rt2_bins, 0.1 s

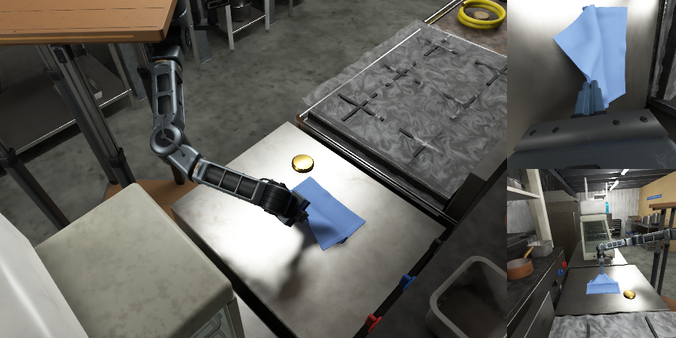R 746 -492 79, 38 34 -86, 63 59 51, 2. Camera 660 -1140 1110, -6 63 -78, 100 4 -4

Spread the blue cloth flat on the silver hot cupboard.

0 118 119 128 125 131 128 250
